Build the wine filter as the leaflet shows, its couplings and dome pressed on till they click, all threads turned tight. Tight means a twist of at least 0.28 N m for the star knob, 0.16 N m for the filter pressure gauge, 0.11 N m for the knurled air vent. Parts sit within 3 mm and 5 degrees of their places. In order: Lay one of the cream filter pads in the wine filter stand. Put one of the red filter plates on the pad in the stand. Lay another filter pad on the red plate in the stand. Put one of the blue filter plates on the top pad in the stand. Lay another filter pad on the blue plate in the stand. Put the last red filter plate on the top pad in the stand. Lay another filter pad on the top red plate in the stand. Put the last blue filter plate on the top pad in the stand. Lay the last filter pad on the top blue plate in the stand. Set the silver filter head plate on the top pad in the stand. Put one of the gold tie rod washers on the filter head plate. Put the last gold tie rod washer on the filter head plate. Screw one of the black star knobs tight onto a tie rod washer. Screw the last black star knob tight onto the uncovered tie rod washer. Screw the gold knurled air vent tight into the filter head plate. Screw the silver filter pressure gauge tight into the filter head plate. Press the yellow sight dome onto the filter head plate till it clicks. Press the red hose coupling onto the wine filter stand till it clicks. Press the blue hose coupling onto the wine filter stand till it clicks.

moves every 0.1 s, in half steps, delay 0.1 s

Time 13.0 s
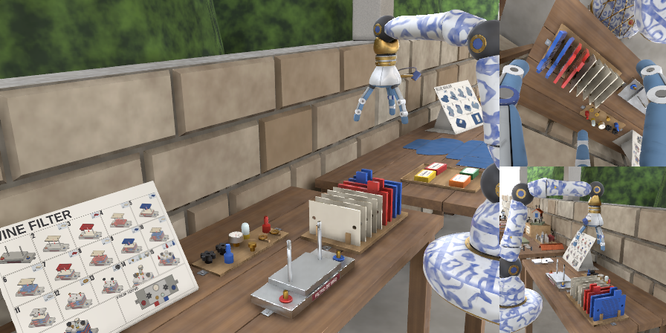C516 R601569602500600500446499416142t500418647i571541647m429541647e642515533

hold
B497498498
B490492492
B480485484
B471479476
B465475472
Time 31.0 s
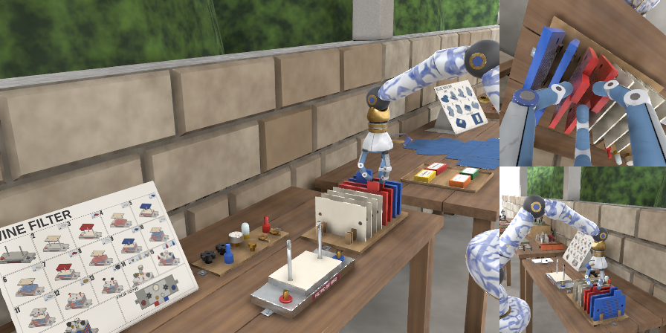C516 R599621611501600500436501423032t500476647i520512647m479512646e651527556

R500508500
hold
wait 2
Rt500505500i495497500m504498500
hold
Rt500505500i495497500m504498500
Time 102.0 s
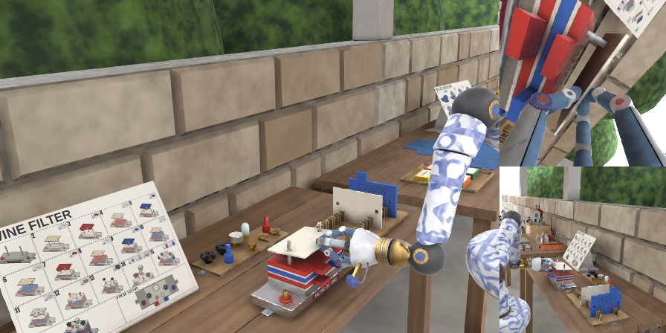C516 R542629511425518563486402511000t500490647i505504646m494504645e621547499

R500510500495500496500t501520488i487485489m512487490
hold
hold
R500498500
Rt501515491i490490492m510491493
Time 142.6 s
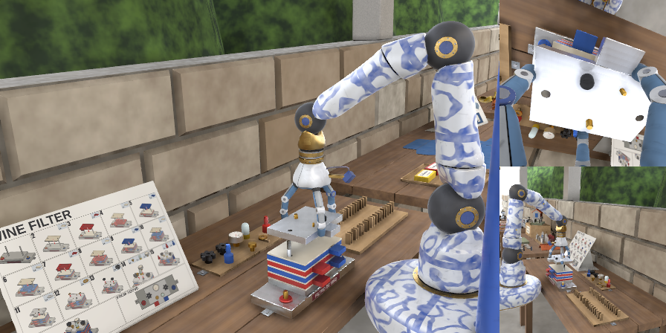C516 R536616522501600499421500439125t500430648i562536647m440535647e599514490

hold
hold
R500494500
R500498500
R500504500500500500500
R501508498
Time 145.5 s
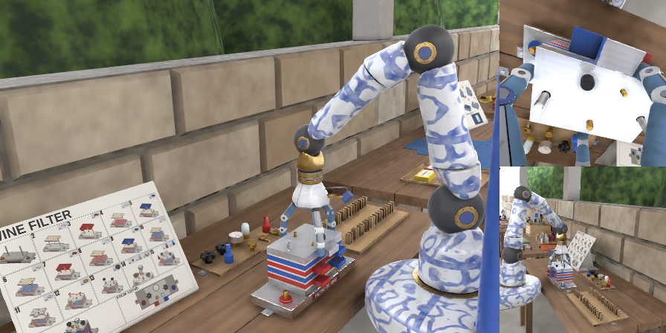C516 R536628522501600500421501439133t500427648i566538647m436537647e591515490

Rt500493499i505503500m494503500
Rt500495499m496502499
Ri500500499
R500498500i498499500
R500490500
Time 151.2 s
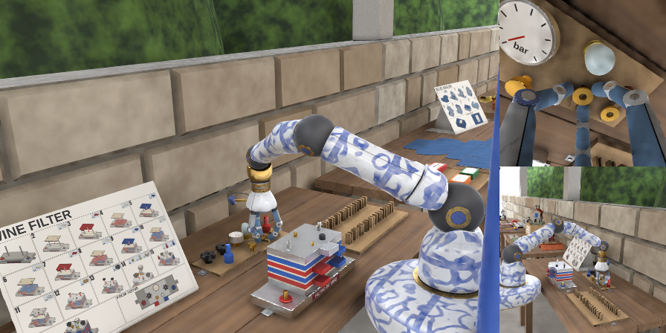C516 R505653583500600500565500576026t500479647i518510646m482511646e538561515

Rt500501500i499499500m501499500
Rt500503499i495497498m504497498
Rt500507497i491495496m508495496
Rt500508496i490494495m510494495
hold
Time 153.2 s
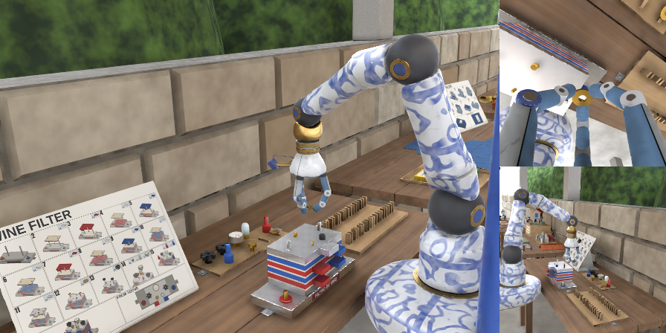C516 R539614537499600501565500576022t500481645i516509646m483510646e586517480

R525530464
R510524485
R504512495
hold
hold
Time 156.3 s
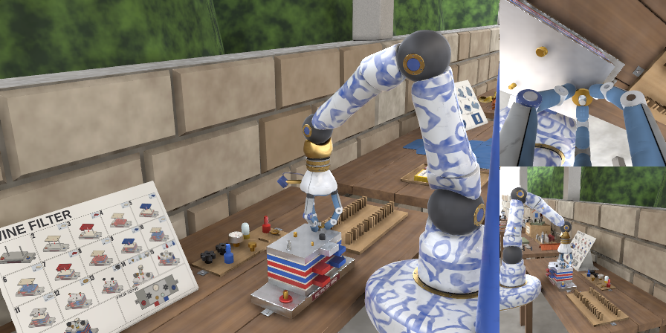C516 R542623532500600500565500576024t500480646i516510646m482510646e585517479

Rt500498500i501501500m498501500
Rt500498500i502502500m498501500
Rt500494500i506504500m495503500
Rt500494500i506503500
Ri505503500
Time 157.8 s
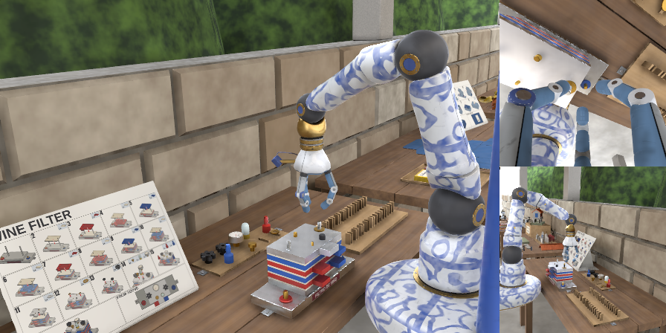C516 R535612546501600500568499573040t500472647i525514647m476514646e575520482

R451540614500522500500
R451548616501522503500
R451552614501522503500
R453552615501524503500
R457554606502520501500
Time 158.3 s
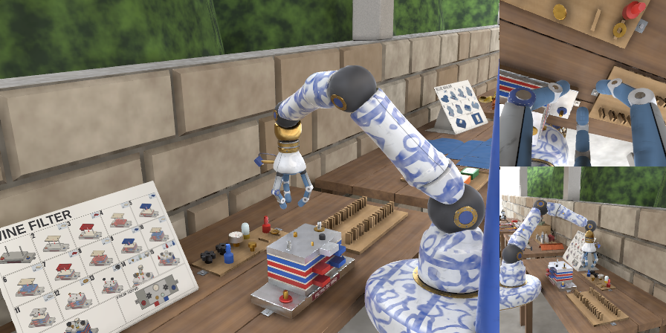C516 R523624576501600499581500558040t500472647i525514647m476514646e550540503

R460558592504512501500
R470554568503506503500
R482546540e483544534
R491530518
R496512505
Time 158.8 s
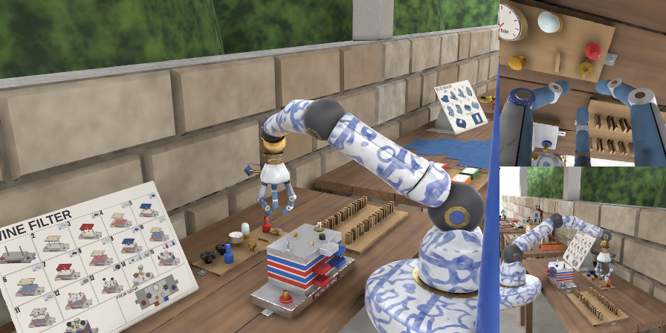C516 R516636591501600499585500553040t500472647i525514647m476514646e543554517

hold
hold
hold
R500512500
R500528500
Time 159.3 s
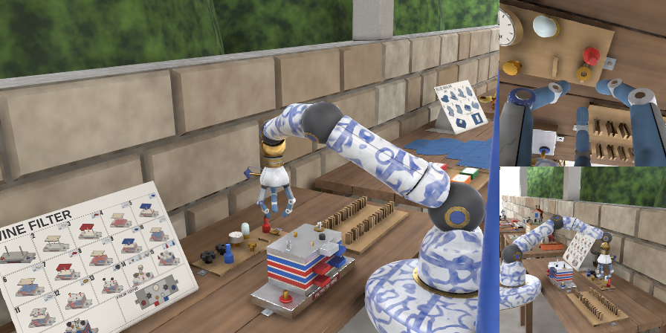C516 R516637591500600500585500553040t500472647i525514647m476514646e543554517

R500542500503500499500
R500550500
R498554499
R499550502
R500536500
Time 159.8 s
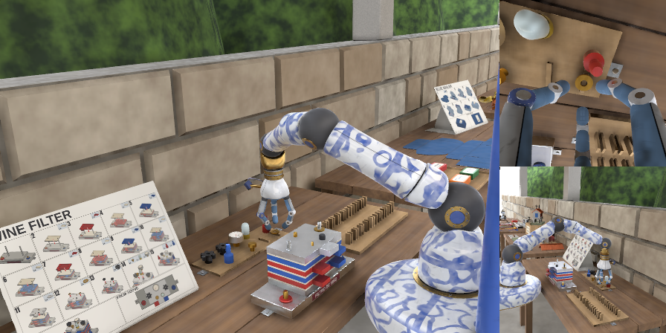C516 R516650591501600501585499553040t500472647i525514647m476514646e540559518

R500522500
R500510500
hold
Rt500499500
hold
Rt500503500i497499500m502500501
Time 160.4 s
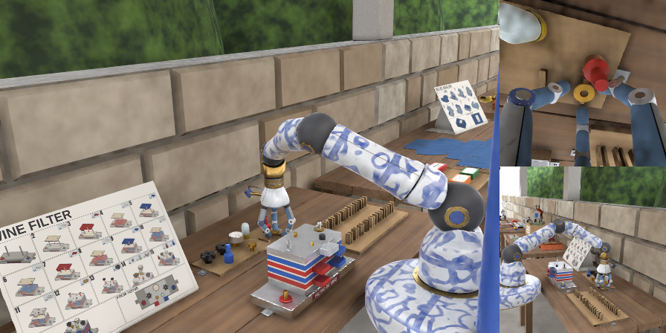C516 R516653591500600501585500553040t500472647i525514647m476514646e540561519

Rt500509500i492496500m506497501
Rt500501500i498499500m501500500
Rt500504498i494497497m506496497
R500500500t500503498i494496497m508495496
R501488498t500505498i493496497m509495496
R500470496i495497498m510495496
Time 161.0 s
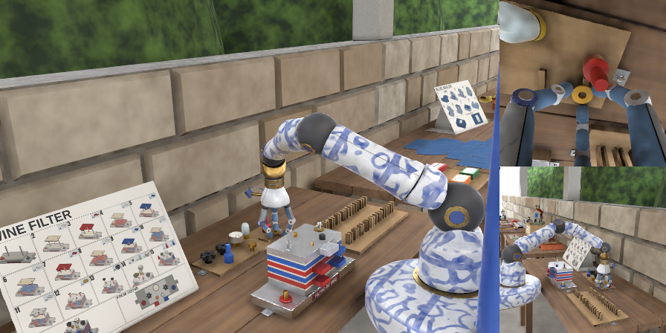C516 R516652591500600501585499553025t500479645i516509644m481511645e540560519

R500452478t500504499i496497499
R502440456t500501500i500500501m501500500
R502436428t500501501i500500501m501500501e510444429
R504436407t500497503i504502503m495503504
R503442392498500499500t500500502i502501502m498501503
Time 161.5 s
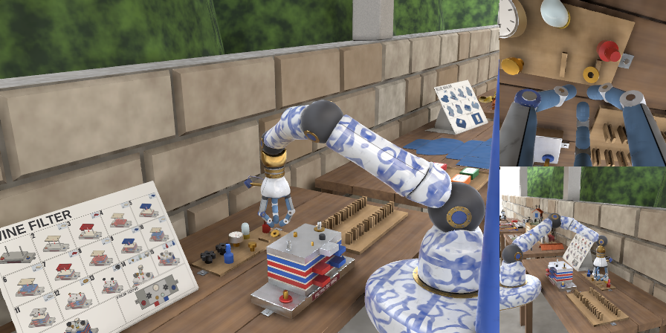C516 R516640580500600501585499553018t500482645i514508644m486508644e543548505

R506450397t500500501i499500500m500500501
R503472437t500500501i501501501m499500501
Rt500503499i496498499m504498499
Rt500501500i501500501m500500501
R500498500500500500500t500503500i500500501m501499501
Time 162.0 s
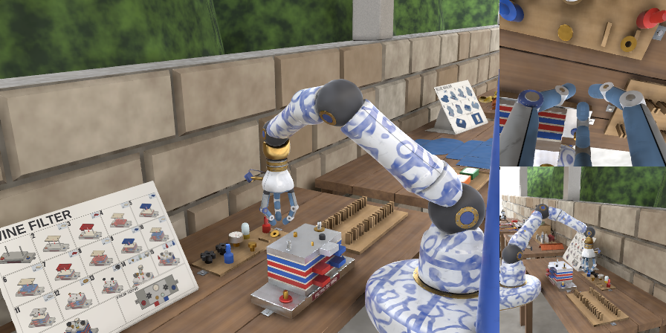C516 R517632564500600501585500553018t500482646i514508646m485509646e548540494

R500490504t500504500i498498501m503498500
R502482516501500503500t500505500i496498500m504497500
R507482537506500513500t500505500i495497500m505497500
R511492556513500527500t500505500i495498500m504497500
R511512565519500540500t500505500i496498500m505497500
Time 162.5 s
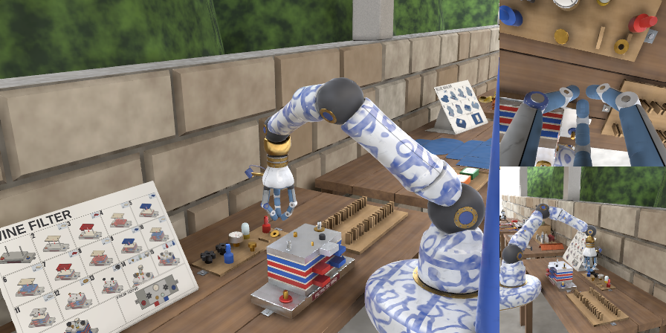C516 R518629571491599505585505553008t500489647i510506647m489506647e551537497

R510532564524498548500t500505500i495497500m505497500
R509544559525500546500t500505500i495497500m505497500
R507550554522500538500t500501500i499499499m502499499
R502546539515500523500t500505498i494497497m506496497
R497536525i494496496m507496496e493516529
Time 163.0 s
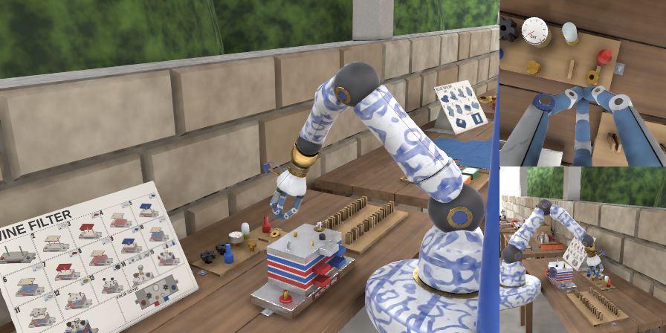C516 R518639586459588521579524556000t500492647i507504647m493504647e561533510

R495520509i494496497
hold
hold
Rt500505498
R499500502
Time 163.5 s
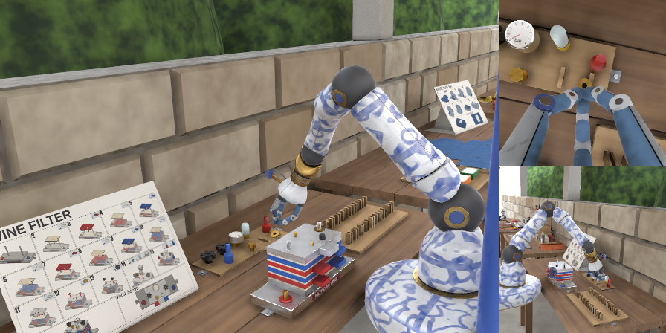C516 R518641587458588522579524556000t500493647i506504647m493504647e559534512

R491506507
R480514512
R479530511
R483542511
R491540507t500504498m506497497
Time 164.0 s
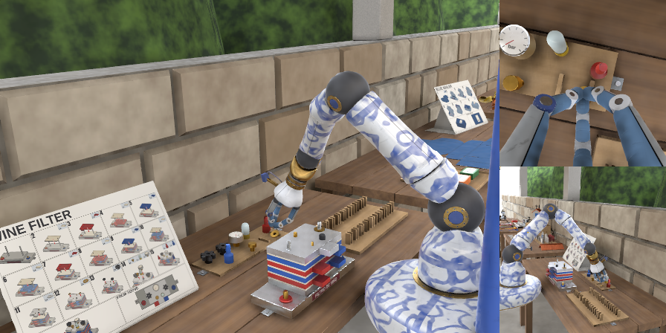C516 R514648589458588522579524556000t500493647i507504647m493504647e555539515

R495526502
R500512500
R501504498
Ri494497497
hold
Rt500504497m505498497
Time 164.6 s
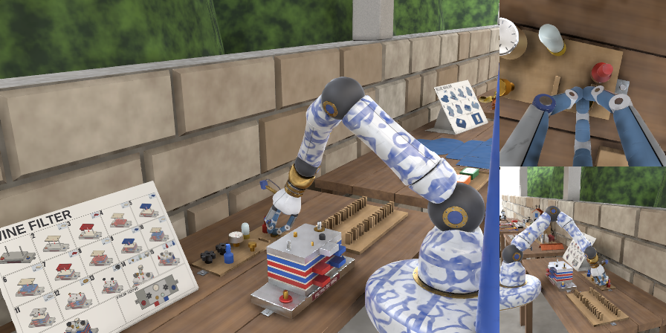C516 R513650589458588522579524556000t500492647i507503647m494503647e554541517

Ri495497497
R504500501
R505500504t500504498m504499498
R507498505t500504498
R509498505
R509498505t500504498
R509500505
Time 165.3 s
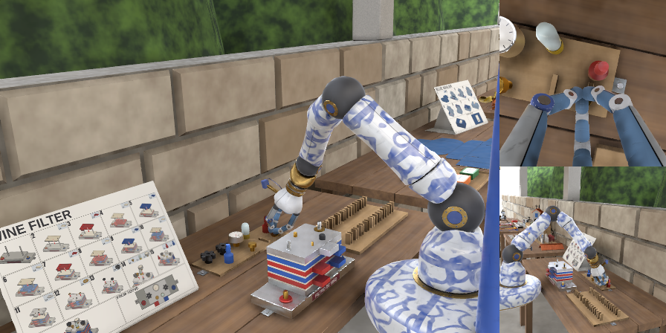C516 R515650591458588522579524556000t500492647i507503647m494503647e555540517

R507500505
R507500505
Rt500503498
hold
hold
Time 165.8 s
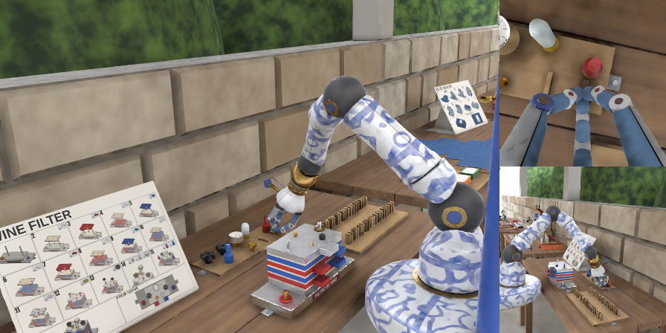C516 R516650591458588522579524556000t500492646i507503647m494503646e555540518

hold
hold
R500502500
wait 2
R500494500t500502499i497499498m502500499
R500484500498502499500t500494500i504503499m495505500
R498478499496506499500t500484500i513508500m486510500
R498478499493510495500t500481500i516509500m483511500
R498482499489516489500t500487500
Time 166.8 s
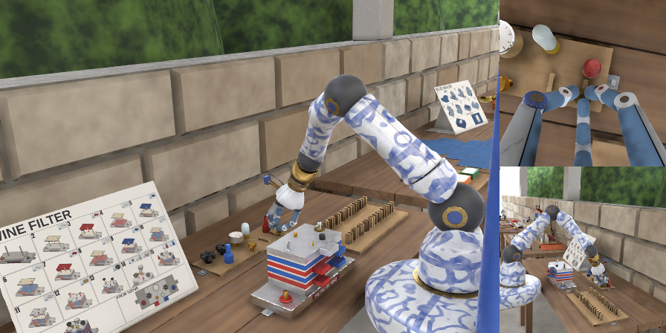C516 R516646591461590521582524551030t500476646i518510646m481512646e555539516

R499486502486522486500m493504500
R497488501485526483500m498501500
R498490499483528483500
R498490499483528483500m500499500
R499488502485528483500t500501500
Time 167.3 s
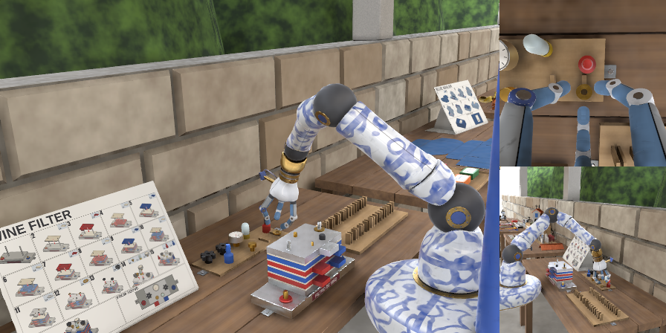C516 R516643591479597515595516528038t500473646i523513646m477514646e547545511

R499488502485528483500i499500500m501499500
R498488499483528483500
R497490501483528483500
R499490502485526483500
R499488502486522486500
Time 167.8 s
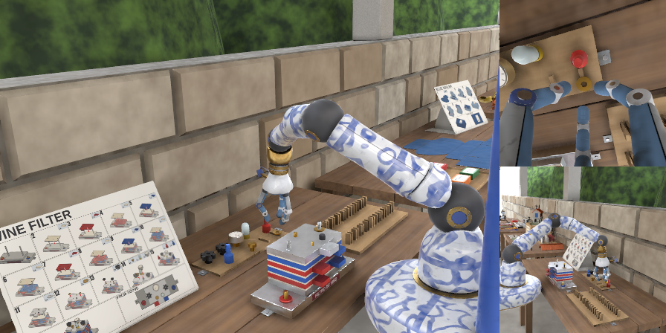C516 R516641591495600505600505505036t500474646i522513646m478513646e542554513

R500488500488518491500
R500492500493510495500
hold
hold
hold
Re505494504
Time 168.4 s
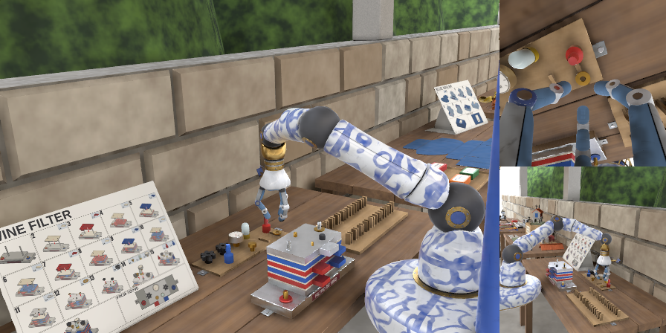C516 R516639591500600500600500496036t500474646i522513646m478513646e541556516

Re518480514
Re532468523
Re540464529
Re542466529
Re540472529
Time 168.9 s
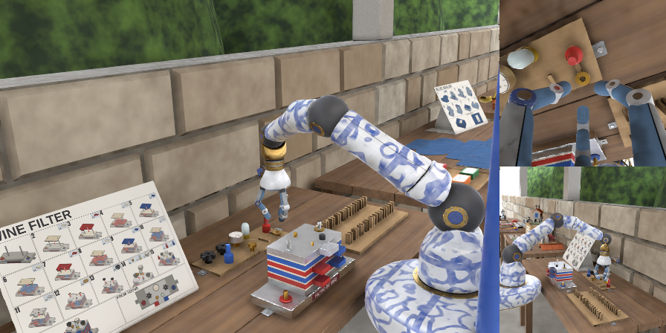C516 R516639591500600500600500496036t500474646i522513646m478513646e549549521

R499498502e540476530
Re535482526
hold
hold
hold
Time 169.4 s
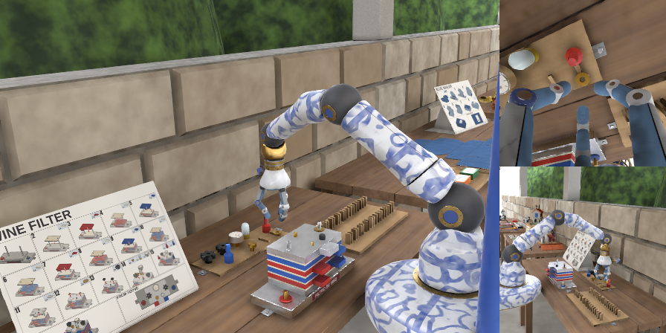C516 R516639591500600500600500496036t500474646i522513646m478513646e555546526

hold
R501518498
R499538497
R499556497
R501562498
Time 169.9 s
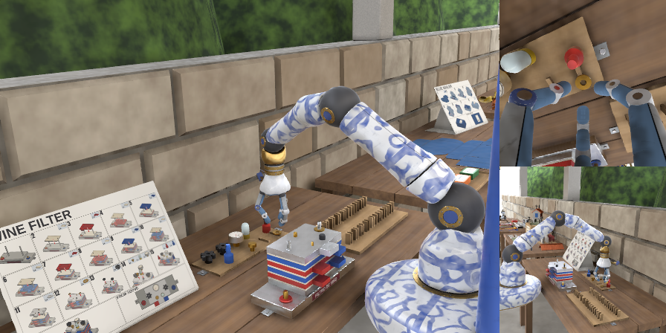C516 R516648590500600500600500496036t500474646i522513646m478513646e554548527

R501552498
R500534500
R500516500
hold
hold
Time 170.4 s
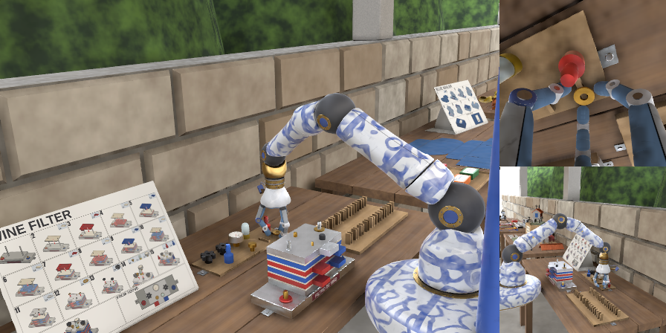C516 R516653590500600500600500496036t500474646i522513646m478513646e552551528

Rt500504500i497498500m504497500
hold
Rm500499500
Rt500504500i497498500
Rt500504500i497498500
hold
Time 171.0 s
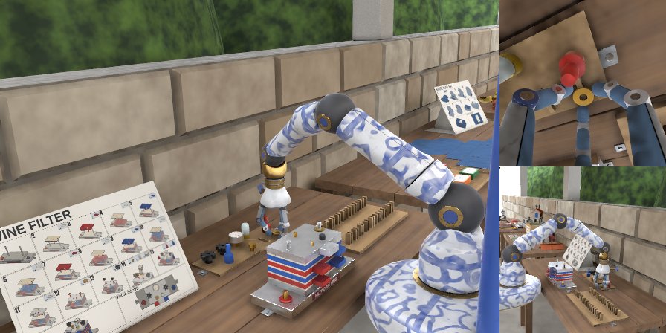C516 R516653590499600500600501496031t500477646i519511646m478513647e552551528

Rt500501500i501500500m502498499
Rt500503499i497498499m506496498
Rt500506498i493496497m510493496
Rt500508497i490494496m513492495
R500494500i493496496
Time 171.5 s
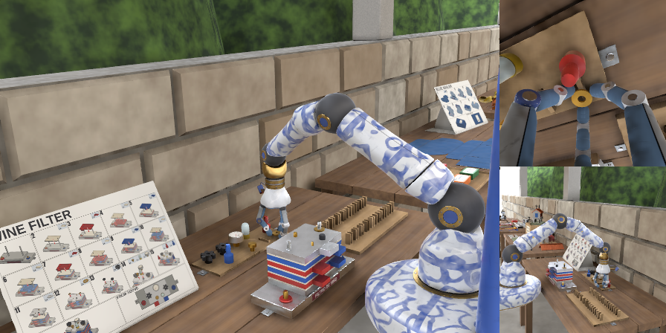C516 R516653590499600500600501496024t500482645i514508645m479513647e552551528

R501478498t500504498m511493495
R501456481
R502436451i497499499
R503428420500498500500t500502500i498499500
R504430396500496500500t500495503i507504505m494503504
